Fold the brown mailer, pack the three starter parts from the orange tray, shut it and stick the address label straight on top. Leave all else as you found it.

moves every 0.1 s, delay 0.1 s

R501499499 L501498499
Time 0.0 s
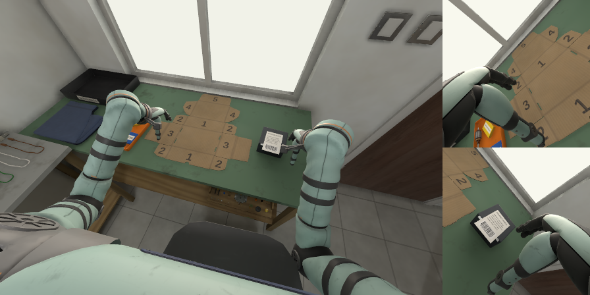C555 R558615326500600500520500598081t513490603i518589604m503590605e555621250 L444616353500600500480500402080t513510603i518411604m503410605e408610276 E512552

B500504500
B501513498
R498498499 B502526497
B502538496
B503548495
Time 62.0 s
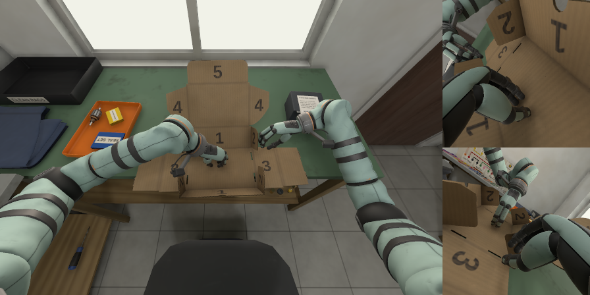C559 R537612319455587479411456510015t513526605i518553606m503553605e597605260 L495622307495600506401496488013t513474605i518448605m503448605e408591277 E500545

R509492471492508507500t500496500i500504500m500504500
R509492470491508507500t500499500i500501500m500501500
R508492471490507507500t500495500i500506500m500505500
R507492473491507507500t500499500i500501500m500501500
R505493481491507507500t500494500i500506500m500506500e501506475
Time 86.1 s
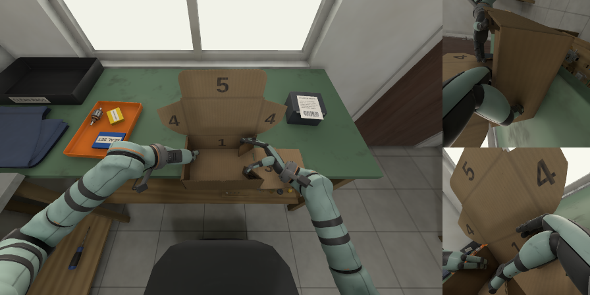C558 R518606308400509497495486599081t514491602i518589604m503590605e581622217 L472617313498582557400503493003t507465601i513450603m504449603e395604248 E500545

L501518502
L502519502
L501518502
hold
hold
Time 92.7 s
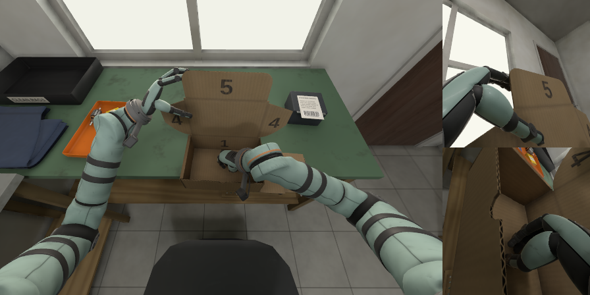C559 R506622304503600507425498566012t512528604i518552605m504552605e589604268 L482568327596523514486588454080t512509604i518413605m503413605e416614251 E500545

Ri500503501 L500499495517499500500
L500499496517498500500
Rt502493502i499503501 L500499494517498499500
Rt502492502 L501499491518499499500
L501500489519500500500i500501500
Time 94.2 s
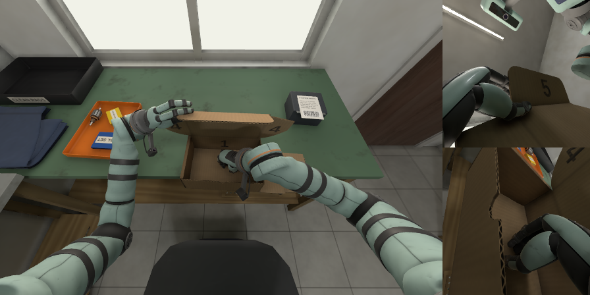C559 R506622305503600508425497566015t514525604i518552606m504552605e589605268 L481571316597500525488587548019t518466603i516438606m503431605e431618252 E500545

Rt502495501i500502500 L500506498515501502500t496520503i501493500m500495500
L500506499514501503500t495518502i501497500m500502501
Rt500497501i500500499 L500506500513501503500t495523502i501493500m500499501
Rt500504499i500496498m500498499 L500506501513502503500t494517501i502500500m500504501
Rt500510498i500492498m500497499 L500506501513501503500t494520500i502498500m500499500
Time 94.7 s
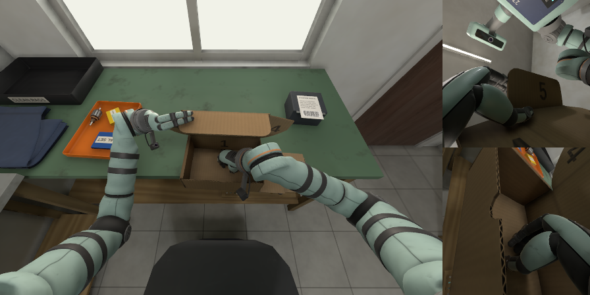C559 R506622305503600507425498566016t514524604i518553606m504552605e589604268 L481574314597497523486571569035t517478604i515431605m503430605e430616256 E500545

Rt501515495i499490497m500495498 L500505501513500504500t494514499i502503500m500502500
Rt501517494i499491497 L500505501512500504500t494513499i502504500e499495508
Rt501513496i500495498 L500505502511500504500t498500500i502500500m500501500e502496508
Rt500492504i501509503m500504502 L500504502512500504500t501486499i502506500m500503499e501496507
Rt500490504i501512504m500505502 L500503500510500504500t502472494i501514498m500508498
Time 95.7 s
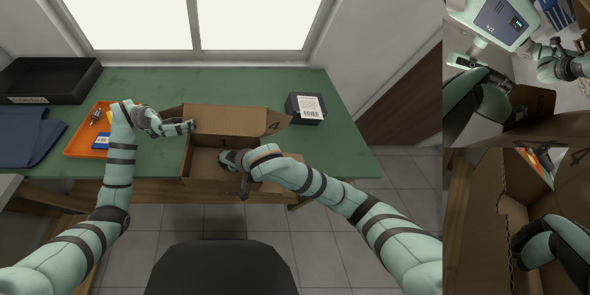C559 R506623304503600507425498566007t513531603i518550604m504552605e589605268 L481578315598498522481544588026t514475603i517437605m503437605e429613261 E500545

Rt500487503i500510503 L500495500488500497500t500506500i501497500m500498500
Rt500487502i500510502 L501495500487500497500t500506500i501495500m500495500
Rt500487502 L501495500486500497500i501497500m500497500
L501495500486500497500t500506500i501495500m500494500
L501494501487500498500
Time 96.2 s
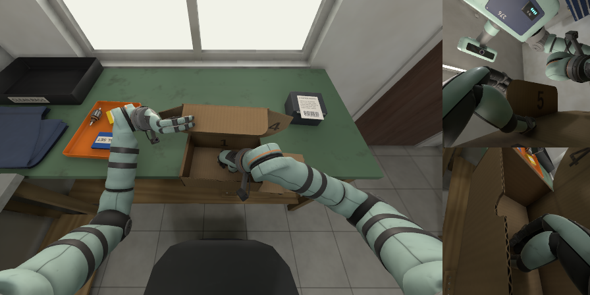C559 R506622304503600507425498566015t513526604i518554606m504552605e589605268 L481575315597497523484564575050t513491604i518426605m503430605e431616258 E500545

Ri500506501 L501494502486499498500t500506500i501495500m500494500
Ri500504501 L501494503485499498500
L501493503484499498500t500506500i500495500m500495500
Rt499493501i500502501 L501494504484498498500m500496500
Rt499495501i501501500 L501494504485498498500t500505500i500495500m500495500
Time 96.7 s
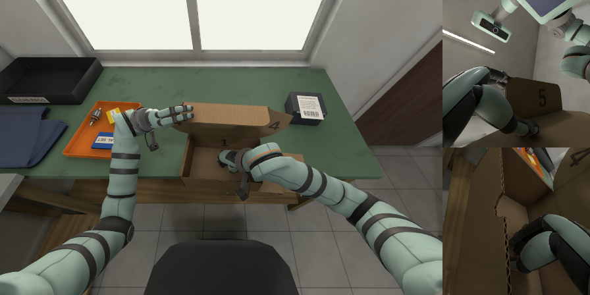C559 R506622304503600507425498566020t513522605i518557606m504552605e589604268 L481572317597500524486583554065t513499604i519419605m503423605e432618254 E500545

Rt499497501i501500500 L501493504484498498500t500504500i500496500m500495500
Rt499498501i501499500 L501494504483498499500t500504500i500496500
Rt499499501 L501495504482499500500t500504500i499497500m500496500
Rt499500500i500497499 L501495505482499500500i499499500
Rt499500500 L491496504484498499500i499502500
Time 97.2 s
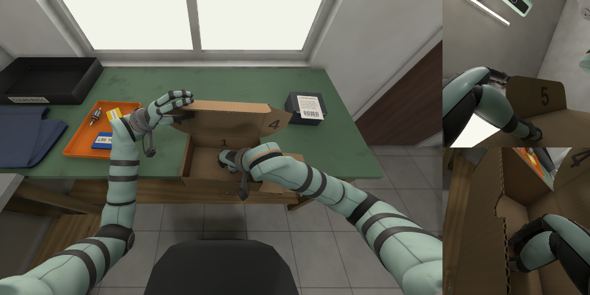C559 R506622304504600507425498566020t513522606i518556607m504552605e589604269 L481570319596507526487596524078t512505604i518412605m503416606e432619251 E500545

Rt499501500i499497499 L475497501490499500500i500503501
Rt499502500 L465499500494501502500t500494500i500505500m500505500
Rt499502500 L465503500496502505500t500488500i500509500m500511500
Rt499503499i500499500 L469505499497504508500t500488500i500511500m500511500
Rt499504499 L473507499497507512500t500489500i500511500m500512500
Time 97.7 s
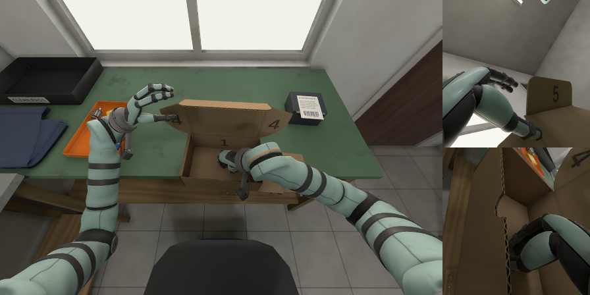C559 R506622304504600507425499566017t512523606i518553605m504552605e589604269 L467571319596516524482598508064t513499605i518421606m503422606e417616249 E500545

Rt500505499 L475509499498508514500t500489500i500511500m500512500
L475510499498508514500t500487500i500511500m500512500
Rt500506499 L477510501498508514500t500489500i500511500m500512500
Rt500507499 L479511504497508514500t500490500i500512500m500513500e478479514
L485516511495506514500t500490500i500512500m500506500e486481517
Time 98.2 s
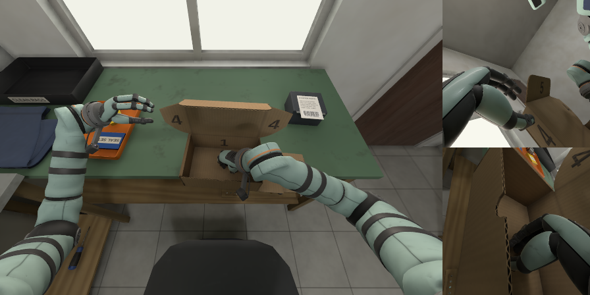C558 R506622304504600507425499566017t512523605i518552605m504552605e589604269 L452577319591541508459591508031t512482605i518437606m503439606e400605254 E500545

Rt500508498 L494521521492503514500t500496500i500506500m500506500
Rt500508498 L499524528490500514500t500496500i500505500
Rt500509498 L501525531490499514500t500497499i500504499m500503499
L502519524493499511500t501490497i500508498m500505498
Rt500510498 L502508511497499506500t500498499i500502499m500501499
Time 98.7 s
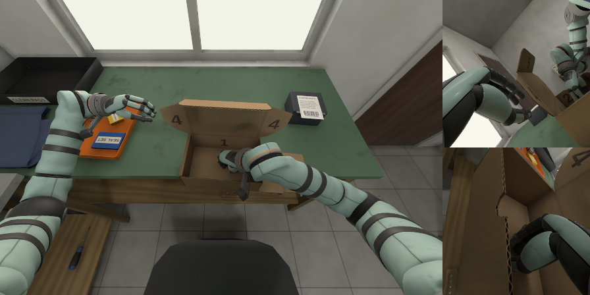C559 R506622304504600507424499566016t512523605i518552605m504552605e589604269 L449590331578562496438578497014t512475604i518448605m503447605e399596266 E500545

Rt500510498 L501501502t500500501i500499500
L500499499500500500500t500503501m500498501
Lt500502501i500498501
Rt501501500i500502501
Rt500495501i500503501 L509498501501500500500
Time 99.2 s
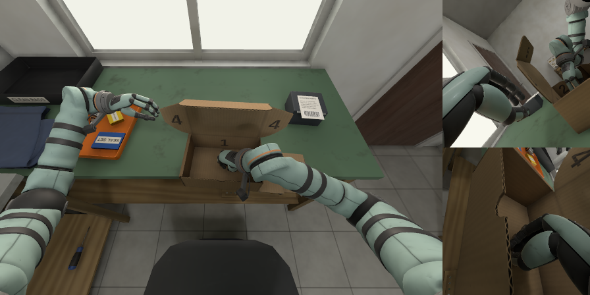C559 R506623304503600507425498566005t512533603i518550605m504552605e589605268 L449592332576564495436576495012t513473604i518449605m503448605e399595266 E500545

Rt500494501i500504501 L522497503503501500500
Rt500493501 L531496503505501500500
Rt500493502i500505502 L533495504506501500500
Rt500492502 L522496498505501500500
Rt500492502i500505502 L504498486
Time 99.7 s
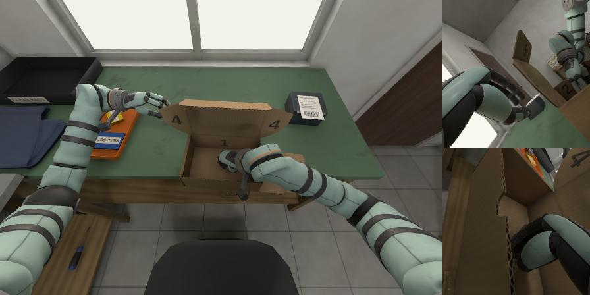C559 R506623304503600507425497566008t512531603i518550604m504552605e589605267 L461591334576565498435576501013t513474605i518448605m503448605e405598269 E500545

Rt501492502i500506502 L494499478502500499500
Rt501492502 L494500475503500499500
Rt501491502 L498501474503500500500
Ri501507501 L502502474502500500500
Rt501491502 L508502475
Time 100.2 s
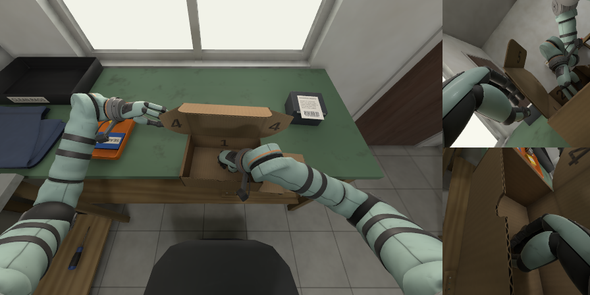C559 R506623304503600507424497565010t513529604i517550605m504552605e589605268 L460591323577564502436576505013t513474605i517448606m503448605e402603259 E500545

R502505500500500499500i501508501 L514501478497501500500
Rt500490502 L519500483496501500500i501499500
Ri500507502 L522499487497501500500
L525497493500500500500
Rt500489502 L526495499504500500500i501497501
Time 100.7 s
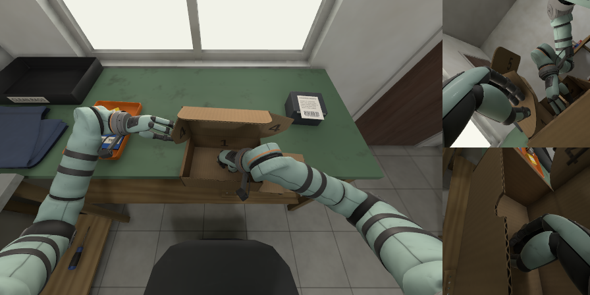C559 R506623304504600507424498565012t513528604i518553605m504552605e589604268 L468592313576564499436576503012t513474605i518450605m503448605e403607252 E500545

L525494505507500499500i500499500
Rt500489502i500505501 L524494511509500499500
L522495515509500500500
L519497518508500500500m500497501e521500518
L516498520506500500500
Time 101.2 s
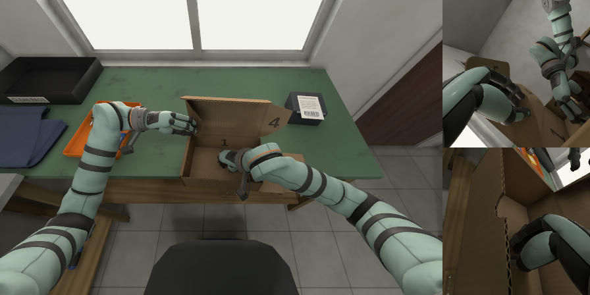C559 R506622304504600507424498565012t513528604i518553605m504552605e589604268 L482589318577563508436576514012t513474605i518448605m503450604e414609260 E500545

Rt499488502 L514500521503500500500
Ri500504501 L510501517502500500500m500497501
L505500508m500497501
Rt499487502 Lm500497501
hold
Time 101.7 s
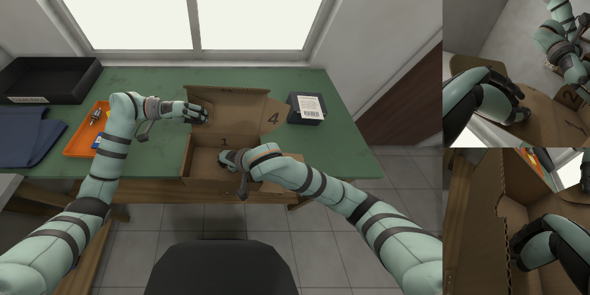C559 R506622304504600507424498565012t513528604i518553605m504552605e589604268 L486590326577562511437575518013t513474605i518448605m504448605e418608265 E500545

L496499492498500500500m500498501
L488498478496500500500
Rt499486502i500503501 L479498471493500501500
L472501473489500501500m500501500
L468504481489500501500m500502500
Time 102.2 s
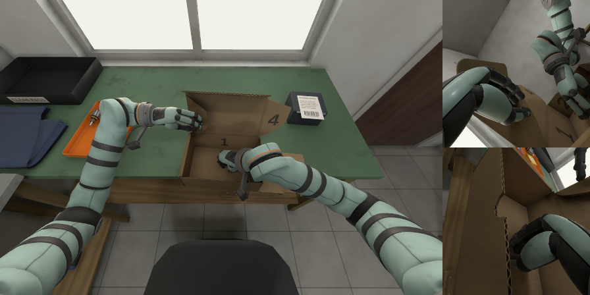C559 R505622304503600507424498565012t513528604i518553605m504552605e589604268 L481589318577563508436576513015t513474605i518448605m504445606e412609259 E500545

L465505491491500500500
L472504498495500500500m500502499
Ri500502501 L488501500498501500500
L498499500
Rt499492501
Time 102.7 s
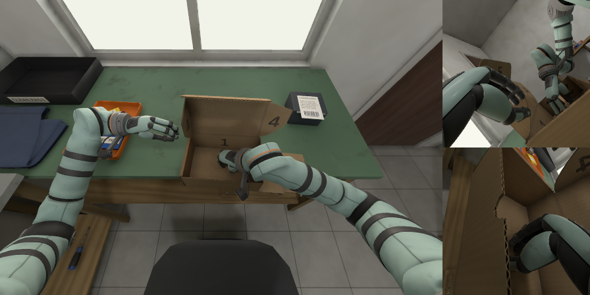C559 R506622304504600507424498565019t513522605i518554606m504552605e589604269 L466592313577564499436577503013t513474605i518448605m504448605e402607252 E500545

Rt499495501i500501500
Rt499498501
Rt500500501i501500500
R503498499500495500500t500502500i500499500 L501498494501497504500
R505487498499487499500t501503500i500498499 L502496486504493510500e493502485
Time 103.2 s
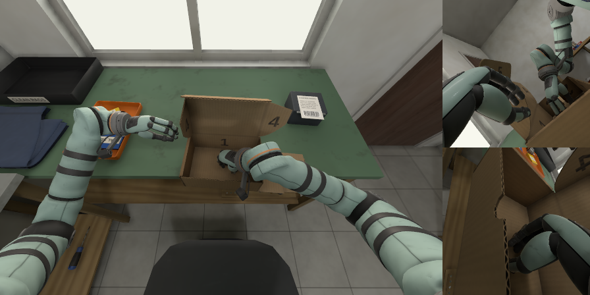C559 R506622304505600507422500563021t512519606i518554606m504552605e589603269 L466592312575566501434575502013t513474605i518448605m504448605e401607250 E500545

R506475496499482500500t500505499 L503494480505491513500
R509471494500481499500t501506499 L503493477505490513500
R510472494499481498500 L504494477506490513500
R510472494499481498500t500503499 L506495481506490513500
R512473494499481499500t500502499 L509497486502491513500
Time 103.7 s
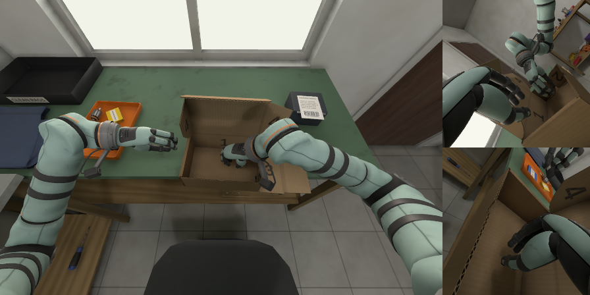C559 R510608302505600507405503532014t513525605i518552605m504552605e597590277 L468590302554581521417556495013t513474605i518448605m504448605e394605241 E500545

R514475494498482499500e512481506 L514499491497492513500
R520480494499486504500 L519501496493492514500
R529487492501492512500 L522502499492492514500
R536492490502496517500 L524502499493492513500e506484539
R539494490503497519500e532519439 L525502499493491513500e512484541
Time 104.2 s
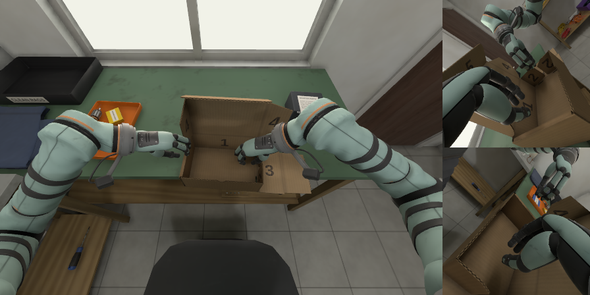C559 R523599298489599508401488510013t513527604i518552605m504552605e611588266 L477591300528594518408531476013t513474605i518448605m504448605e392596255 E500545

R539496489503498519500e525519435 L524502500492491513500e515480543
R539498488503498518500e517516436 L523502501492492513500e519478543
R537502485502502516500e510515435 L522504501492491513500
R534507481499508515500e502516431 L522505501492491513500
R532511478497512514500 L521513503495492509500
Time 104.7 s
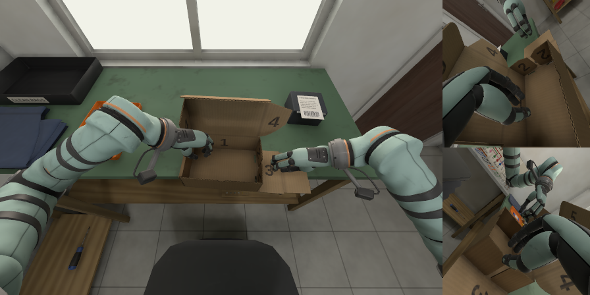C559 R542599291457589513411456512013t513527604i518552605m504552605e619597229 L489594300500600505409502458013t513474605i518448605m504448605e403584279 E500545

R531513477497513514500t500499500i500501500m500501500 L518527506500493504500
R527515478498512512500t500497500i500502500m500502500 L514537508502492501500
R522517481501509509500t500499500i500501500m500501500 L511541509503491499500
R519518483502508507500t500495500i500504500m500504500 L507540507503490498500
R517518484502508507500t500499500i500502500m500501500 L502535505502489498500e507529476
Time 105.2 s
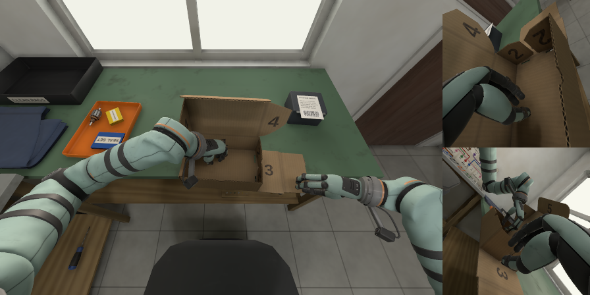C559 R555606282443579522425439527016t513525604i518554605m503554605e612601201 L496612305495600507416500445013t513474605i518448605m504448605e411593277 E500545

R516518485503507507500t500494500i500506500m500506500 L500527503501492499500
R516518485503507507500t500498500i500502500m500502500 L499521500500496499500
R516525485504507509500t500495500i500504500m500505500 L499513499
R515537484506508511500
R513543488507508512500e464514492
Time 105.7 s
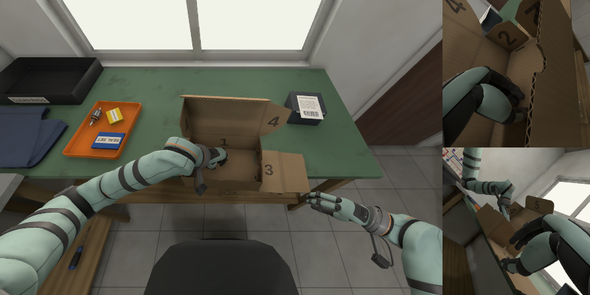C558 R565621274434565538444424532028t513519604i518559605m503560605e592605182 L497623307496600507422502437013t512473604i518447605m504448605e413602270 E500545

R511543495507507512500e471517505 Li500501500
R507536508507506511500e483518518
R503527523505504508500e492518528
R501515529503502504500
R501505528 Lt501500500
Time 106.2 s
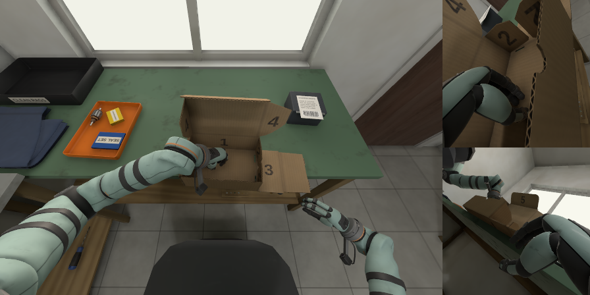C558 R568638279428547551462412527030t512518604i518560605m503561605e583614190 L497623307496600507422501437013t512474604i518448605m504448605e413602270 E500545

R501500520
R500498509 Lt502500500
hold
Lt502499501
hold
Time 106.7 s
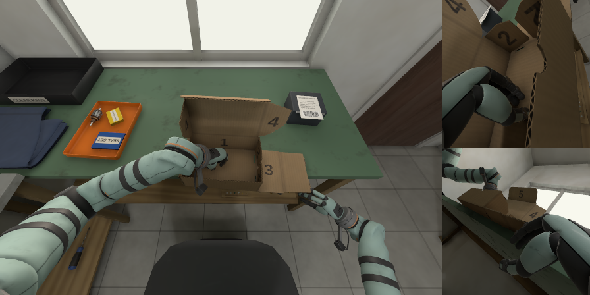C558 R569639286428547551462412527030t512518604i518560605m503561605e584616197 L497623307496600507422501437013t512474605i518448605m504448605e413602270 E500545

Lt501497500i500502500m500501500
Lt501493498i500505499m500502499
Li500504499
R499499500m500499500 Lt501495499i500503499m500501500
Lt501499500i500501500
R499498499 Lt500502501m500499501
Li500499500
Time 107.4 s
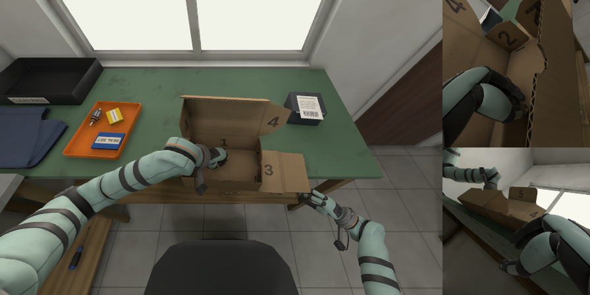C559 R569639286428547551462412527030t512518604i518560605m503560605e584616197 L497623307497600507422502437006t513468603i518450604m504450605e413602270 E500545

R499496499m500501500 Lt500503501
R500488499499500499500 Lt500504501i500499501
R501480499498500497500t500499500i500502500m500503500 Li500499501
R501477499497500496500
R501476499497500495500t500497500i500503500m500504500 Lm500499500
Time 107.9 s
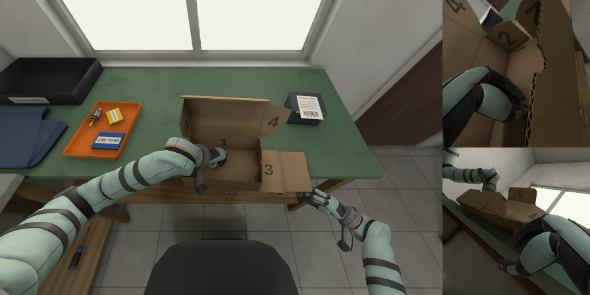C558 R569633286429550550459413529031t512518604i518561605m503561605e586614194 L497623307497600507422502437006t513469603i518450605m504449605e413603270 E500545

R500474501496499494500t500496500i500503500m500505500
R499472503495497493500
R497472502495495493500t500495500i500504500m500507499
R495473501496494493500t500497500i500503500
R493472503496492493500t500495500i500506500m500508499
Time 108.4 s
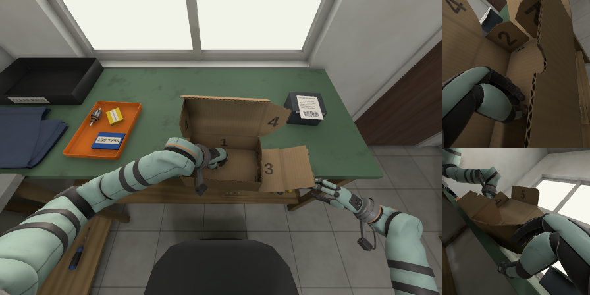C558 R569620286434563541447422534041t512513604i518565605m503567605e597609193 L497623307497600507422502437007t513469603i518450605m504448605e413603270 E500545

R490471506496490492500t500497500i500503500m500505500 Lt500504501
R485470510496489492500t501494500i500506500m500508500
R481470513497487493500t501497500i500503500m500505500
R475472516500486493500t500495500i500505500m500508500
R471475519503486494500t500497500m500505500
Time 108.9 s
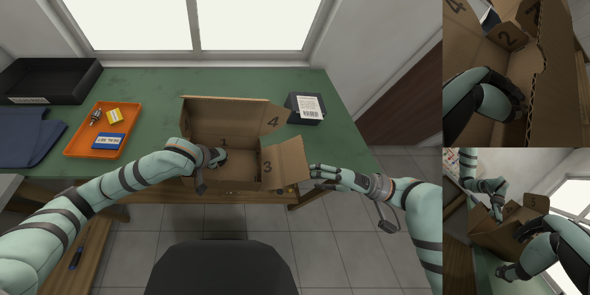C558 R563606290438574525431433527053t513507604i518572605m503575605e612602205 L497623307497600507422502437007t513469603i518450605m504448605e412603270 E500545

R468479520505487495500t500496500i500503500m500505500
R467483520506489495500
R466486520506491495500m500502501
R467490519506493496500m500500501
R471495517506496497500m500499501
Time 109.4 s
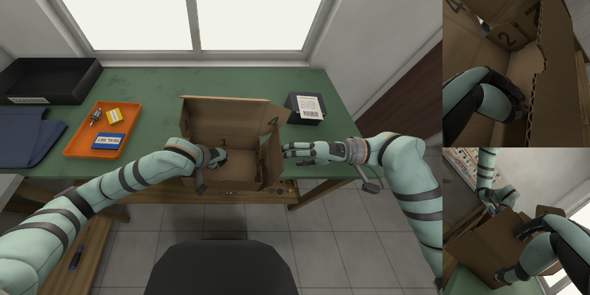C559 R546596300441579517420440504062t513503604i518575605m503580605e616599232 L497623307497600507422502437007t513469603i518450605m504448605e412602269 E500545

R476499515506499497500m500498500
R478502513506501497500m500498500e485509518
R479506512506501496500m500498500e484511515
R480511512506501495500m500498500
R481515511505502495500t500502500i500499500m500497500
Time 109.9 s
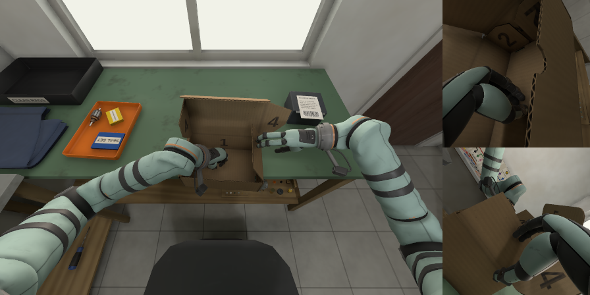C559 R531597310447581525416446494060t513503604i518574605m504577605e608604247 L497623307497600507422502437007t513469603i518450605m504448605e413602269 E500545

R484518508505503493500t500504500i500498500m500499500
R487519505506503491500t500511500i499493500m500497500
R491518501507504488500t501522498i499485499m500493499
R495515498507506485500t501523497i499483499m500492499
R497511497505506484500t502517498i500488499m500495499
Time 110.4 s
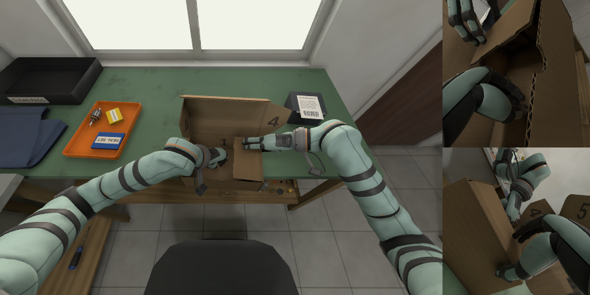C559 R526607313463585537408462494046t511511604i517568605m504571605e604606248 L497623307497600507422502437007t513469603i518451604m504448605e413602269 E500545

R496509497504506486500t503510499i500496500m500499500
R496508498503505487500t505507500e494503504
R497507498503504489500t506511499i500496500m500498500e494503504
R498504499502503494500t505512499i500493499m500494500
R498502499t504508499i500496499m500495500
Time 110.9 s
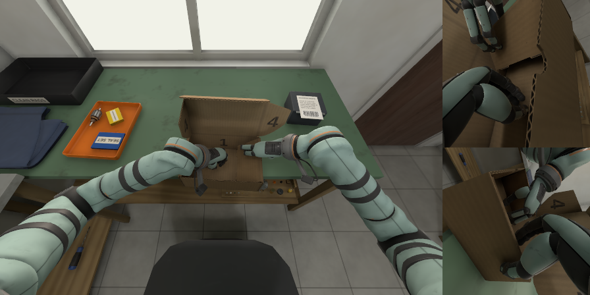C559 R526611313488588547401485502036t510516604i517561605m504568605e603606251 L497623307497600507422502437007t513469603i517451604m504448605e413602270 E500545

R498501499t504505500i501499500m500498500
Rt504503500i501501500
Rt503502500i500501500
R499503499501501498500t501501500i499500500
R500506498502503495500t502500501i500502501m500498501
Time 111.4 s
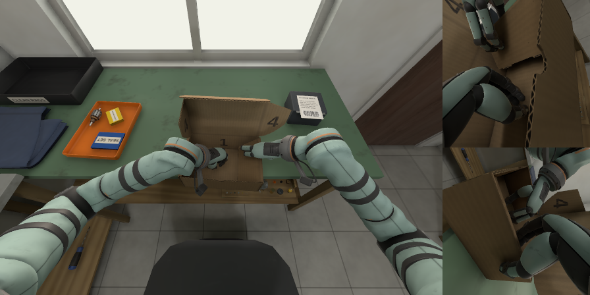C559 R526612312489587547401486503035t511515604i517562605m504565605e603606250 L497623307497600507422502437007t513469603i518451604m504448605e413602269 E500545

R501506498502503494500t502506499i501498500m500499500
R501505498502503494500t503516497i501491499m500496499
R502504499503503495500t502515497
R502503498503503496500t502514497i500490498m500496499
R501503498502502495500t502513497i500491498m500496500
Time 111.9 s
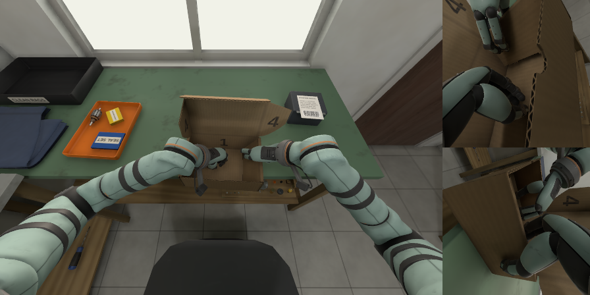C559 R527614312501585552400496508026t511522603i518558605m504561604e602608249 L497623307497600507422502437007t513469603i518451605m504448605e413602269 E500545

R501504499502502496500t503513497i500491498m500496500
R502504499t504514497i500491498m500496500
R503504499501499500500t504514497i500490498
R504505500501499501500t505515496i500488497m500497499
R505506501500499501500t505515495i500485496m500496499
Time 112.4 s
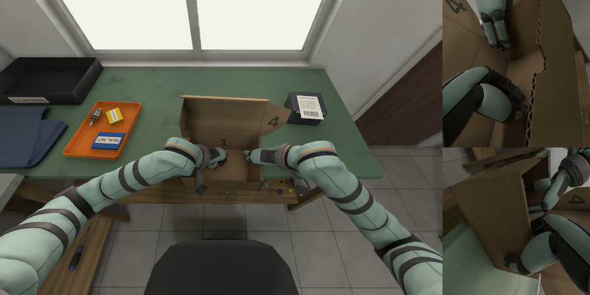C559 R529615312505583555400499510018t510526603i518557605m504557604e602608248 L497623307497600507422502437007t513469603i518450605m504448605e413602270 E500545

Rt506515495i499484495m500495498
Rt504517494i499485496m500495499
R503501501 L499505500
R503498501t505518493i500483495
R502498501t505520492i500482494m500493498
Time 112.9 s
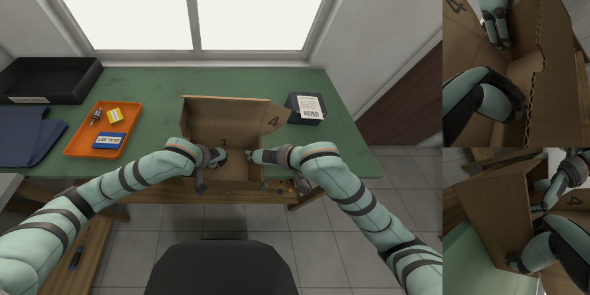C558 R529615312503583556400498509016t510528603i517558605m503557604e603608247 L497623307497600507422502437008t513470603i518450605m504448605e413603270 E500545

Rt504521492i500481494
Rt504521491i500480493m500492497
Rt504522490
hold
R502496500t504524489i500478493m500491497
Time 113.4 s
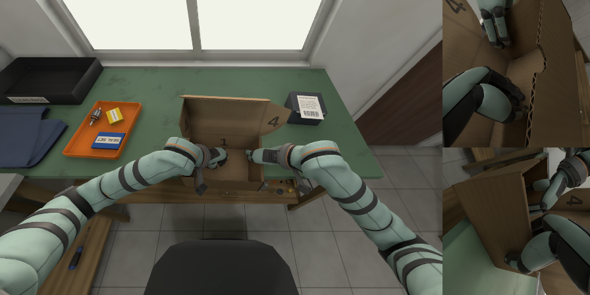C559 R529615312503583556400498508015t511529603i517557605m503556604e603607247 L497623307497600507422502437008t513470604i518450605m504448605e413602270 E500545

R502494500
Rt504525487i499477491m500491496
R501495500
Rt502527486i497476490m501491496
Rt502530484i497474489m501489496
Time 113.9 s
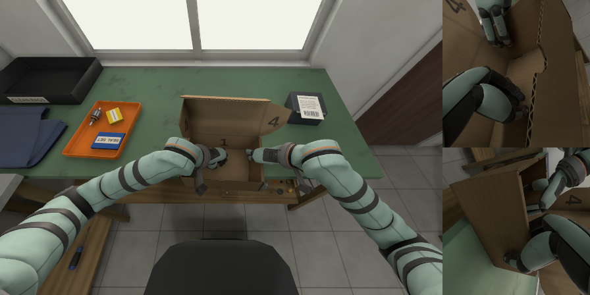C559 R529614312503583555400498509014t513529603i519557605m503555604e603607248 L497622307497600507422502437008t513470604i518450605m504448605e413602269 E500545

R501497499
Rt502530484m500490497
R499496498
R498493499
R499491499t502529483i495481491m500491496
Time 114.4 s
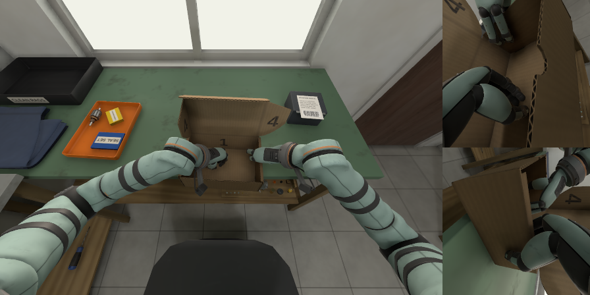C559 R530614312503583556400498509003t513533602i521549604m504550603e604607248 L497622307497600507422502437008t513471604i518451604m504448605e413602269 E500545

hold
Rt502529483i495479491m500490496
R499496499
hold
R499498499
R499502499
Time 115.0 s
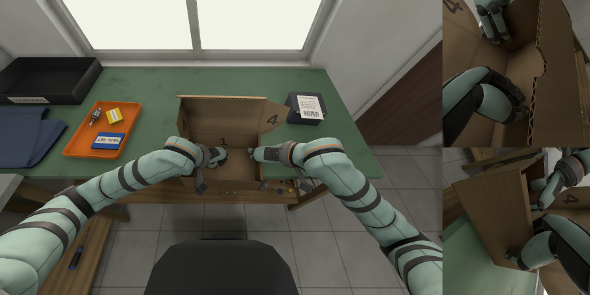C559 R530613312503583556400498509003t513534603i519549605m503550604e604606249 L497622307497600507422502437009t513471604i517451604m504448605e413602270 E500545

R499505499
R499506499e496506493
R499507499
R499510499
R499514500
